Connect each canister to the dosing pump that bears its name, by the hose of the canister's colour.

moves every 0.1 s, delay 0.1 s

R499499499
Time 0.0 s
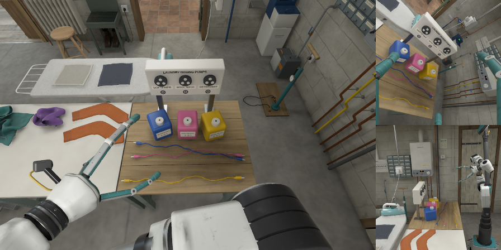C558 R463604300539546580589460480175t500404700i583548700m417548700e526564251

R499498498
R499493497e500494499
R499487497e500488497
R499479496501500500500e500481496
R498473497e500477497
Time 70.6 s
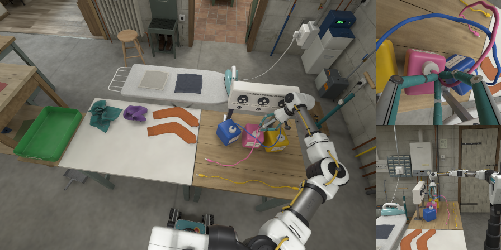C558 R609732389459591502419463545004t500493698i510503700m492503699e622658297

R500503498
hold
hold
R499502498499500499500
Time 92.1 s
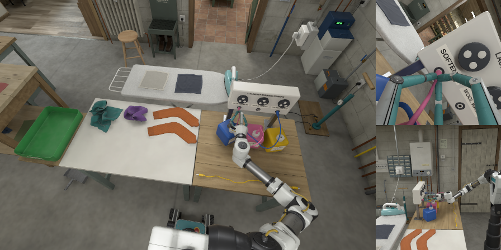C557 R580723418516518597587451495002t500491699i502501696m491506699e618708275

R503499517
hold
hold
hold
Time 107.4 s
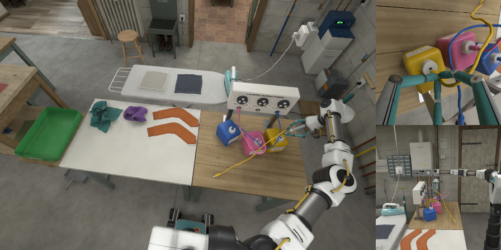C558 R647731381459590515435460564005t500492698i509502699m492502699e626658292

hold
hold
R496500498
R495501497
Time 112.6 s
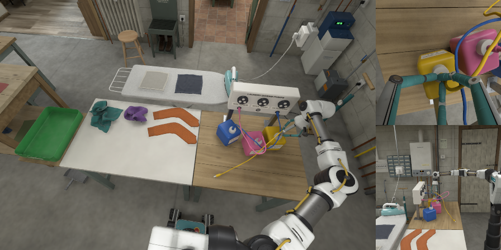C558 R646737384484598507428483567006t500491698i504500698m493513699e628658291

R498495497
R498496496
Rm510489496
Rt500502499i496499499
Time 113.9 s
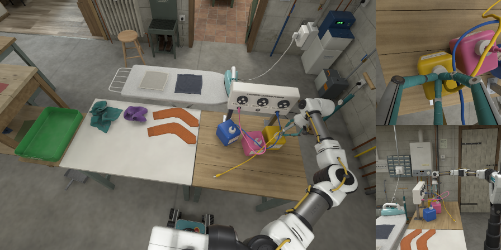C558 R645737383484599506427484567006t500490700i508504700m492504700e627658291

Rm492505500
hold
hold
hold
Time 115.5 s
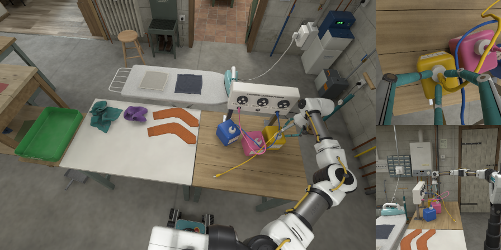C558 R644736384484599506427484567028t500480700i518510700m482510700e626658292

R493496506
hold
hold
hold
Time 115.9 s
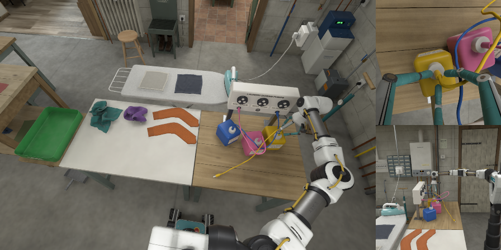C558 R643736386484599506427484567028t500480700i518510700m482510700e625658294

Rt500503500i497499500m503498500
Rt500505500i495498500m505497500
Rt500505500
Rt500505500i495498500m505497500
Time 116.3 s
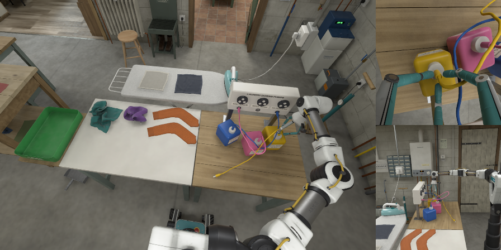C558 R643735386484599506427484567019t500484700i514508700m487508700e625658294

Rt500505500i495498500m505497500
Rt500505500i495498500m505497500
Rt500505500i495498500m505497500
Rt500505500i495498500m505497500
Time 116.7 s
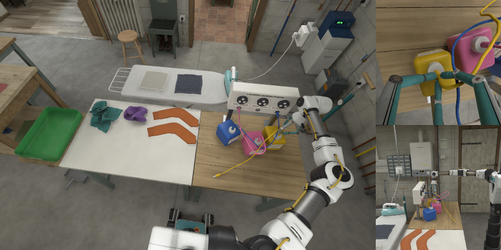C558 R643735386484599506427484567007t500491700i510505700m492505700e625658294

Rt500505500i499500500m501500500
Rt500502500i497499499m503499499
Rt500506497i491495496m509495496
Rt500506497i490494496m510494496
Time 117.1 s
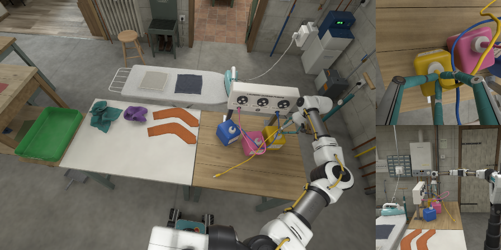C558 R643735386484599506427484567005t500493700i509505700m492505700e625658294

Rm510494496
Rt500506498
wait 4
R499499498
R499501498
R499503498
R499507498
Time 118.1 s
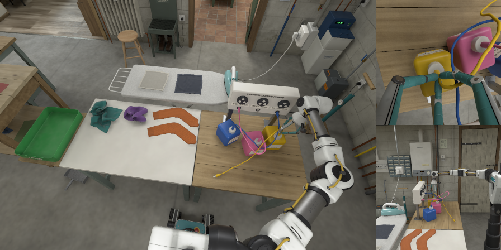C558 R644736386484599506427484567004t500493699i509504700m493504700e625658294

R499510498
R499513497
R499516497
R499518497
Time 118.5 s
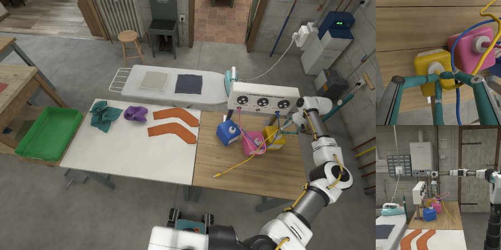C557 R644737387484599507427484567004t500495698i509505700m493505700e626659295

R499519497
R499521498
hold
hold
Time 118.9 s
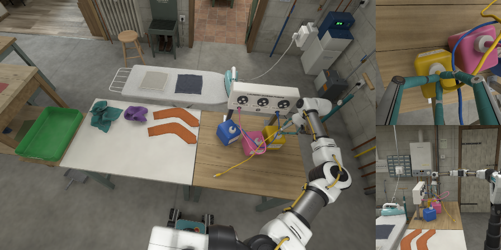C557 R645738388484598508428483567003t500497697i510505700m492507699e625660296

hold
hold
hold
R496516494
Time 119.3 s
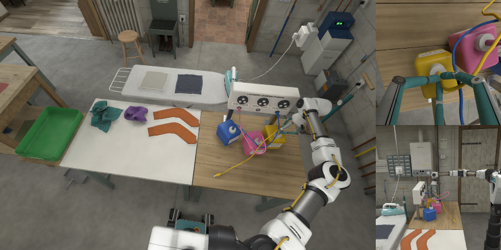C557 R645738388484598508428483567004t500498697i509506700m491508699e625660296

hold
hold
hold
R497508496
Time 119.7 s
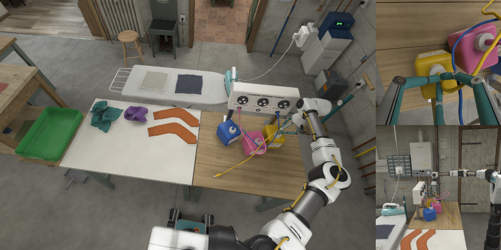C557 R645738388484598509428482567004t500499697i508505699m489509699e626660295

R497501499
R497497500
R497495499
R497494497
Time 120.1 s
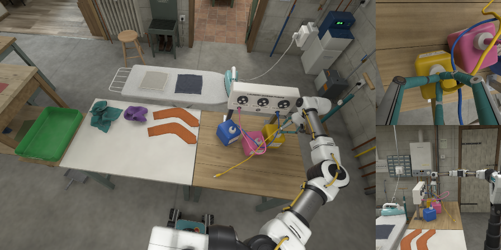C558 R644738388484598507427484567004t500497698i508503699m489508700e623659296

R498493496
hold
hold
hold
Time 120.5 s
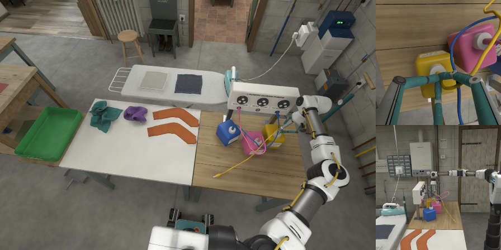C558 R644737388484599506427484567000t500497698i506502699m491503700e623659296

Ri493498498
hold
hold
hold
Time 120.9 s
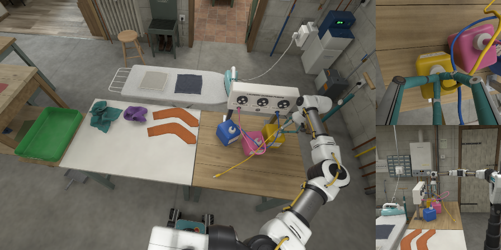C558 R644736388484599506427484567000t500496698i506503699m492501700e623658296

hold
hold
R495498498
hold
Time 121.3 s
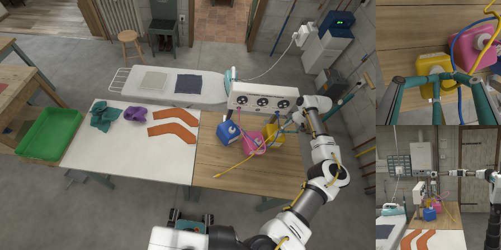C558 R644736388484599506428485567000t500496698i506503699m492500700e623658296

hold
hold
hold
Rt500502499i495498497m508500497
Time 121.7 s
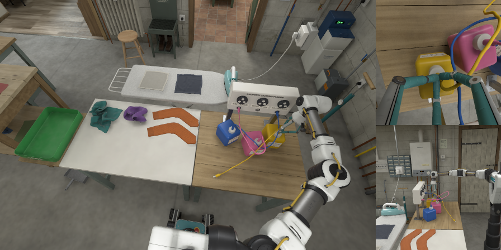C558 R644736387484599506427485567000t500496698i506503699m492500700e623658296

Rt500495500i501502499m501504499
Rt500487501i509506500m493509500
Rt500485501i511508501m491511500
Ri510506501m490513501
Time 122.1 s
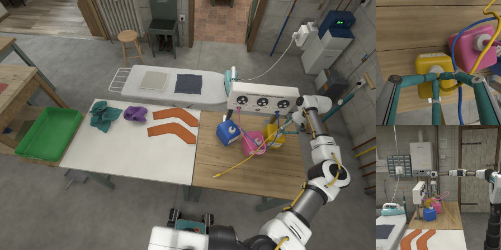C558 R644736387484599505427485567016t500484699i513507699m488501698e623658296

Ri507504501m491513502
Ri504503500m495510501
Ri503502500m500501500
Rm502497500
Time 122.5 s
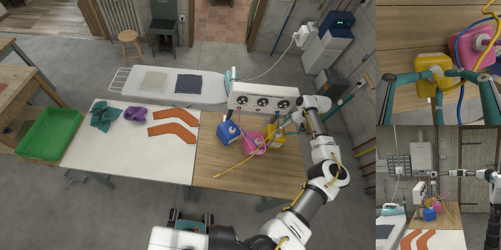C558 R643736388484599506427484567032t500479699i519511699m480515700e623658296

hold
hold
Rm501499500
Ri500500501
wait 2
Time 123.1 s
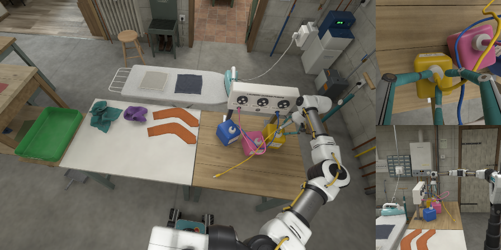C558 R643736388484599506427484567029t500479699i519511700m482510700e623658296

R500498498i499500500
R503496498
R509492497
R515487494
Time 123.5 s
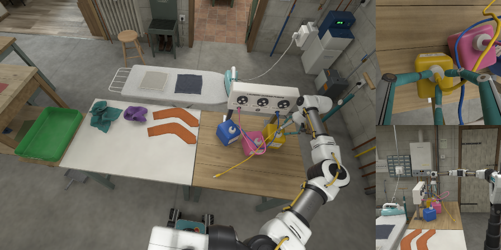C558 R646735387484599506427484567029t500479699i519511700m482510700e623658296

R520482487501497500500
R521478478501494499500i498499499
R518477464503491500500t500504499i493496498m506496498e526489464
R511478451504489501500t500501500i499499500m501499500
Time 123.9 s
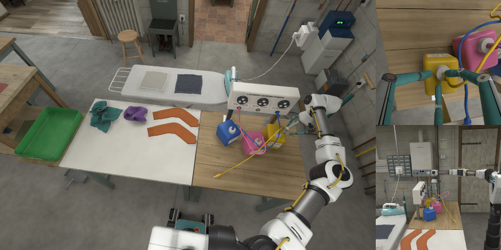C558 R652730382484599506424484563026t500480699i516510699m484510699e626656291

R501482439506489503500t500504499i496497499m504497499
R491487432507491505500t500499501i503501501m497501501
R482494430507494507500
R474501432505497509500
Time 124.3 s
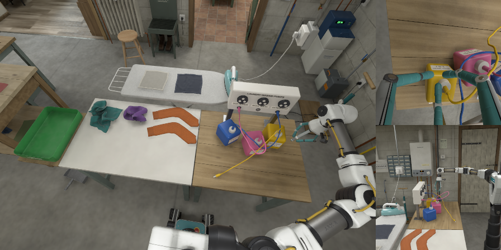C558 R651725364480597511419477554024t500481700i516509699m484509699e639654266

R466508436503500511500m499501500
R460515442501501513500e510499439
R455520447499503514500
R452524450497504515500
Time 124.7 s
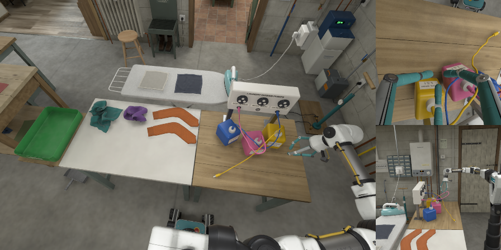C557 R639730346468594514422466553026t500481700i517509700m483510699e643654245

R450527452496505515500
R450529454494506516500
R449530456493507516500
R448531458491507516500
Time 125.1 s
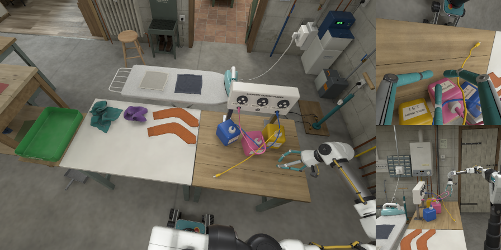C557 R623739331454588512432457560026t500481700i517509700m483510699e644654233

R446531464490508516500
R444532470489508516500
R441533478489507516500
R438533487488507516500
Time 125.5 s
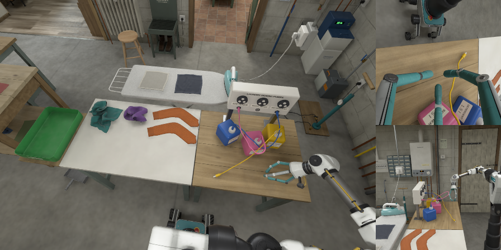C557 R605749321441580507446453570026t500481700i517509700m483510699e644655231

R436534494488507516500
R436534500487507515500
R436534505487507514500e497521542
R435534508488506513500e495522545
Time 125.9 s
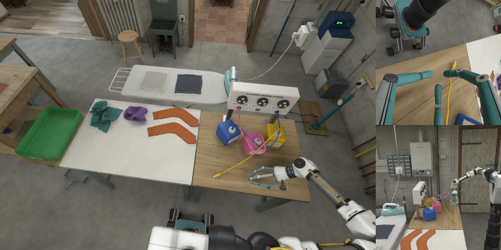C557 R584759320428570502459456580026t500481700i517509700m483510699e643661241

R437531515490504511500
R440529520492502509500
R446525525495499507500
R454520527497498505500
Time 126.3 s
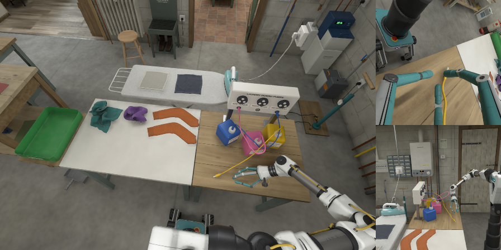C557 R565768326421561497466460585026t500481700i517509700m483510699e641669256

R465513525499497503500
R476508519
R486504511
hold
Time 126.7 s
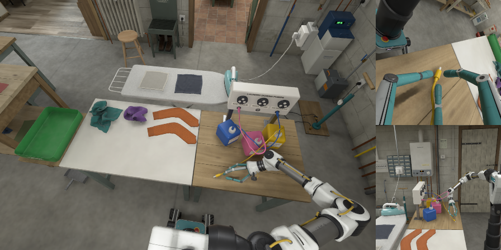C558 R556772332419559494465460585026t500481700i517509700m483510699e637674266

hold
hold
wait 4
R500499500
hold
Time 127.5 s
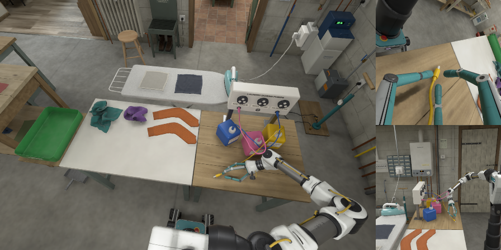C558 R556772333419559494465460585026t500481700i517509700m483510699e637674266

hold
hold
R496502502500499500500
R493506505500497500500
R489513508500495500500
